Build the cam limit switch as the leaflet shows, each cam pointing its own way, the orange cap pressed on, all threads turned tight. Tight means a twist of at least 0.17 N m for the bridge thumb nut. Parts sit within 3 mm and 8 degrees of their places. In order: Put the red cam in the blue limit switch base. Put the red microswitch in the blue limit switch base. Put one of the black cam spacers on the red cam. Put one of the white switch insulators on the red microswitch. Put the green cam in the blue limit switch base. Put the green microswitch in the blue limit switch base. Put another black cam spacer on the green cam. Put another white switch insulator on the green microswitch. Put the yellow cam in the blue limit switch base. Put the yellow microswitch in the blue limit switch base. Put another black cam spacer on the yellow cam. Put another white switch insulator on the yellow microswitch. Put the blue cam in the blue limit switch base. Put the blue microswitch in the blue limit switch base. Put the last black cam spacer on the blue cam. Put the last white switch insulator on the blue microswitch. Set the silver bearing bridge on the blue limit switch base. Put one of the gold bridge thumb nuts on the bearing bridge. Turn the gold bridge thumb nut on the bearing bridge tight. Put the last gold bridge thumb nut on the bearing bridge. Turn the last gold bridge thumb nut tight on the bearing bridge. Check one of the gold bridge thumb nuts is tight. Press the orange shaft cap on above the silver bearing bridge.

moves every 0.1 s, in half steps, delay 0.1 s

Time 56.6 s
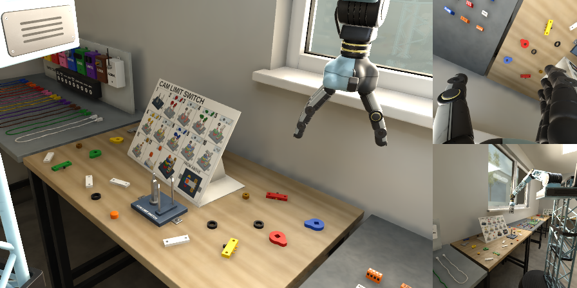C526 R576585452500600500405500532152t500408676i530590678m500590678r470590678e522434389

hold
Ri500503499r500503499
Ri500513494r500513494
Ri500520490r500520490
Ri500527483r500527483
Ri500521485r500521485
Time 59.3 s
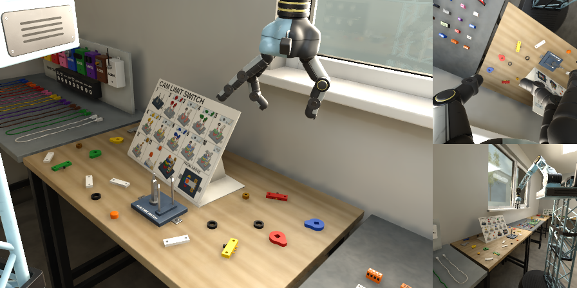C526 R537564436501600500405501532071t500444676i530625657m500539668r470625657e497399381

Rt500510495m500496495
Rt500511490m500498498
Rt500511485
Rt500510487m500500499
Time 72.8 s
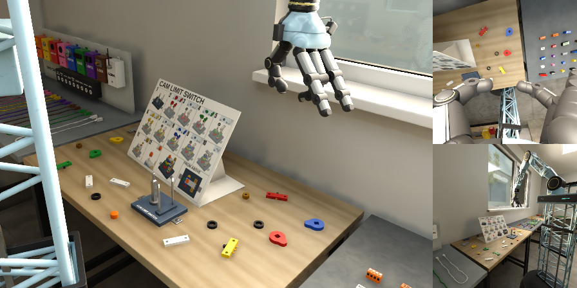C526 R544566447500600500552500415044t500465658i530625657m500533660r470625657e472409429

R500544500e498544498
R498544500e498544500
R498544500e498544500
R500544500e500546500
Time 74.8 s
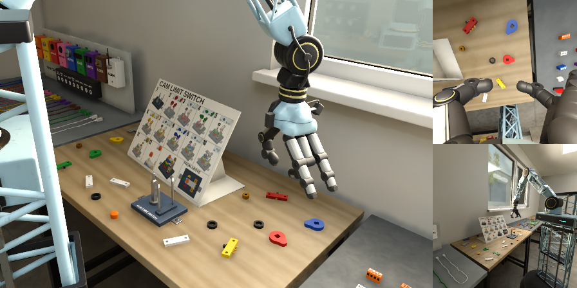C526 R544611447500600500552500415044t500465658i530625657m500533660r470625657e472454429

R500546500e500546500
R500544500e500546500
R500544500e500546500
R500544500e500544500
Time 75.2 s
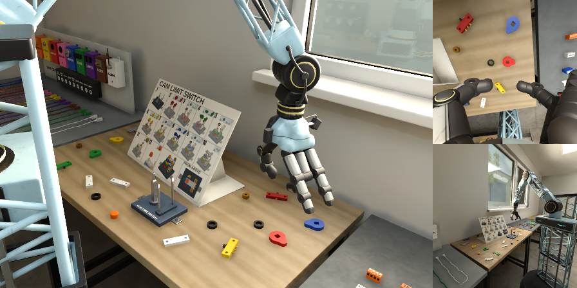C526 R545619447500600500552500415044t500465658i530625657m500533660r470625657e472461429

R498544500e500544500
R500542500e500544500
R500542500e500544500
R500542500e500544500
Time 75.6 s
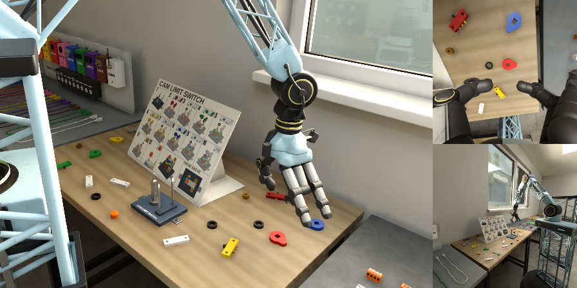C526 R544629447500600500552500415044t500465658i530625657m500533660r470625657e471472429

R500540500e498542498
R498534500e494540498
R498526500e494530498
R498518500e498520498
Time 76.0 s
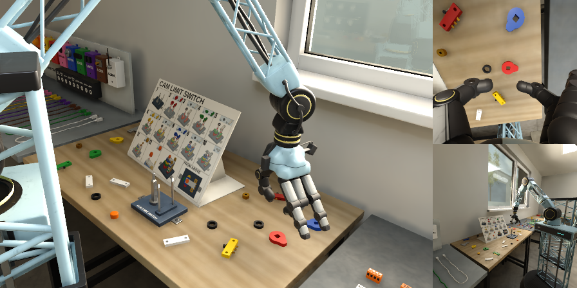C526 R544636447500600500552500415044t500465658i530625657m500533660r470625657e471480429

Re500510500
hold
hold
R500502500
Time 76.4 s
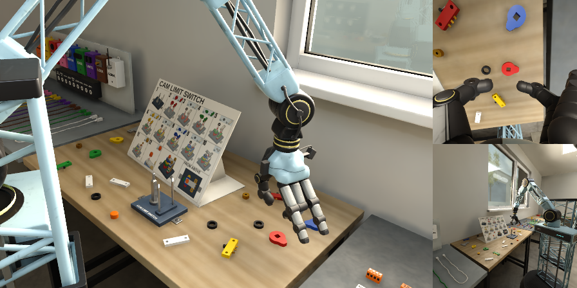C526 R544638447500600500552500415044t500465658i530625657m500533660r470625657e470481429

hold
hold
R502510496498500504500
R506520490494500510500
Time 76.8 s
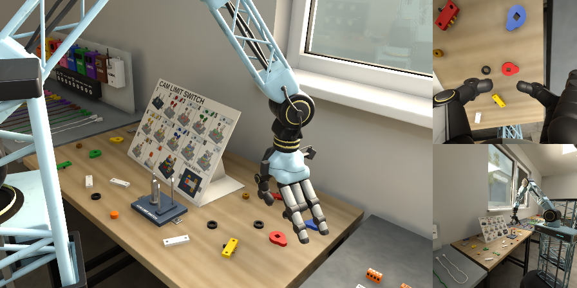C526 R544638447500600500552500415044t500465658i530625657m500533660r470625657e471482429

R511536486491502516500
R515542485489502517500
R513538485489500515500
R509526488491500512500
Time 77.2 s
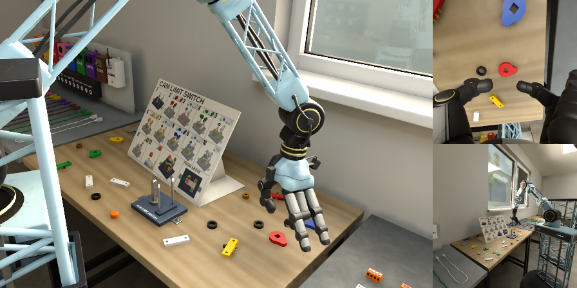C526 R546645444489599494551500414044t500465658i530625657m500533660r470625657e479491433

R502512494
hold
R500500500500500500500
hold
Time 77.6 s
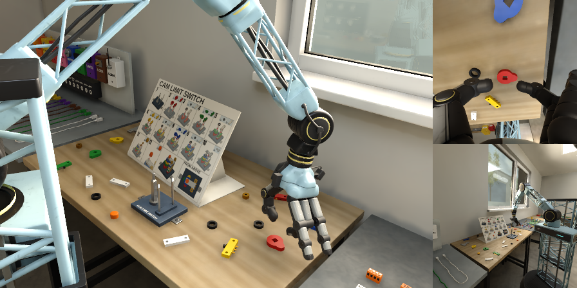C526 R547647442486599491551500414044t500465658i530625657m500533660r470625657e480493434

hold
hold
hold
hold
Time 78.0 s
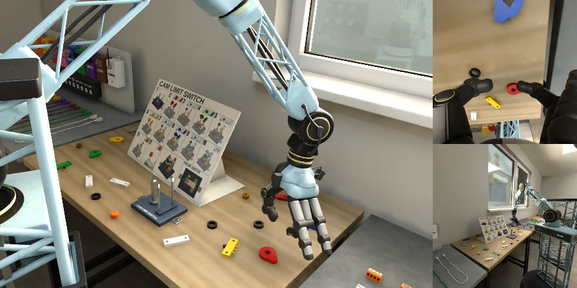C526 R547647443485599491551500414044t500465658i530625657m500533660r470625657e481493434

R493500488t500497502m500503502
R483500471500502500500
R472498451500504500500m500502501
R467498440500504500500
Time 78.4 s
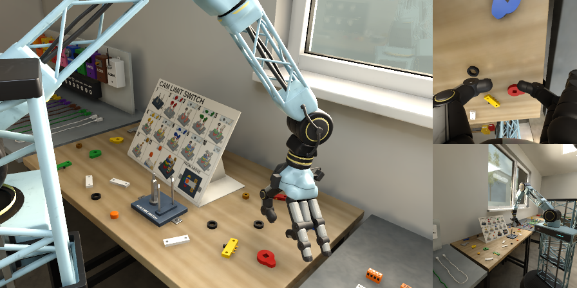C526 R545647439485599491550500414049t500463659i530625657m500535662r470625657e480491432

R469498446500504500500
R478498461
R489500479500502502500
hold
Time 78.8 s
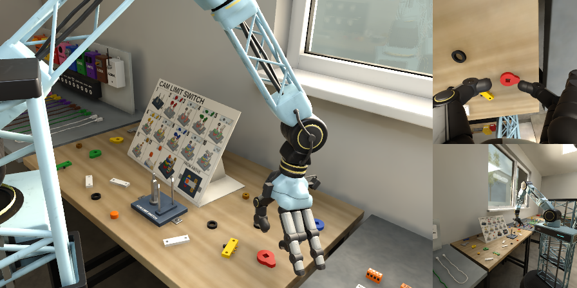C526 R540647429485599492548500412050t500462660i530625657m500535662r470625657e478488428

hold
hold
hold
hold
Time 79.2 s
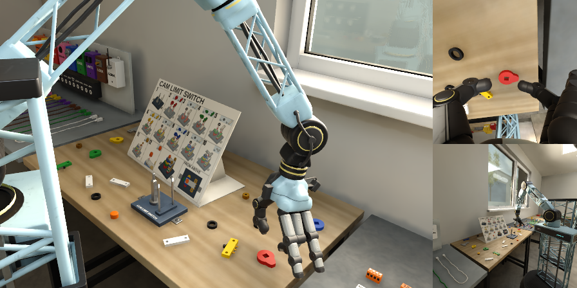C526 R540647429485598492548500412050t500462660i530625657m500535662r470625657e479488428

R496506494
R491514486
R487524477500498500500
R485530475
R489532481500498500500e517510489
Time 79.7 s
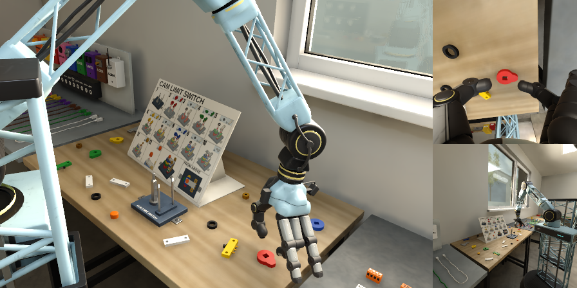C526 R538650426485598491549500413050t500462660i530625657m500535662r470625657e480489427

R494528492
R500522498
R500516502t500502498m500498498
R500510500t500505498m500495498
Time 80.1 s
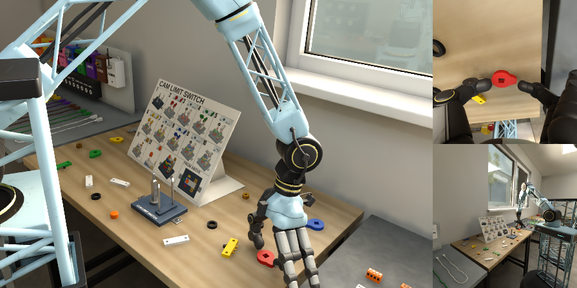C526 R537656424485598491549500413049t500462659i530625657m500535662r470625657e483492427

hold
R500502500m500495500
Rt500499500i500499501m500498499r500499501
Rt500501500i500497503m500495498r500497503
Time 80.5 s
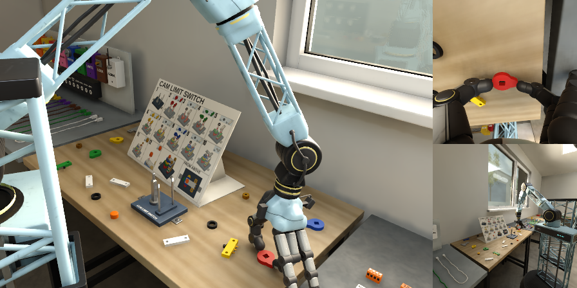C526 R537657424485598491549500413044t500465658i530625657m500532660r470625657e483492427

Ri500495504r500495504
Rt500502499i500495505m500496499r500495505
Rt500503499i500495504m500495499r500495504
Ri500492506m500494499r500492506
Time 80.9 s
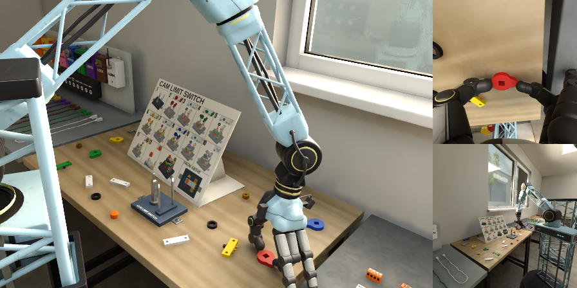C526 R537657424485598491549500413044t500464658i530620661m500532659r470620661e483492427

Rt500504499i500492506r500492506
Rt500504498i500492506m500493498r500492506
R498496500t500505498i500492506m500492498r500493505
R498484500
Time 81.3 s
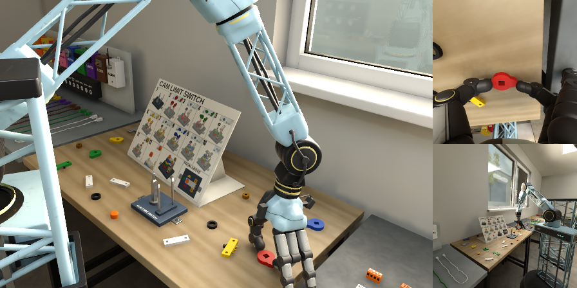C526 R537657424485598491549499413044t500464658i530616664m500531660r470611668e483492427

R494470504502502500500t500506497i500492505m500491497r500496502
R486454509502506500500i500494504r500497502
R467444522500516500500i500494503m500490496r500496502
R444442537500528502500i500494503r500496502
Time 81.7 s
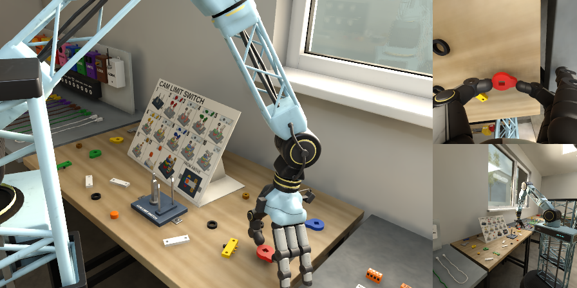C526 R535650425485599492547500412044t500464658i530607671m500531660r470605672e477486427

R425442550500536502500
R415444558500540500500i500494503r500496502
R411446562500544500500e419448510
R409454562500546502500i500495502r500496502e424454506
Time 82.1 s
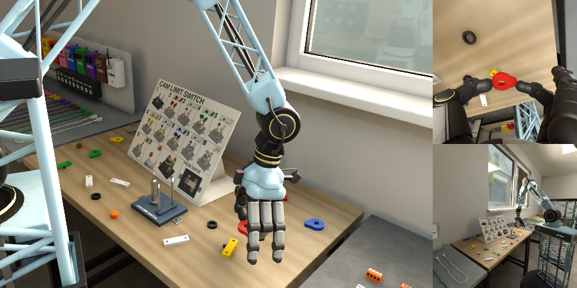C526 R523640434484599495527500404044t500464658i530601674m500531660r470601674e466478429

R407462562500546502500e426458506
R405468565500546502500i500497501e426462506
R403472567500546502500
R403478565500548502500r500498500
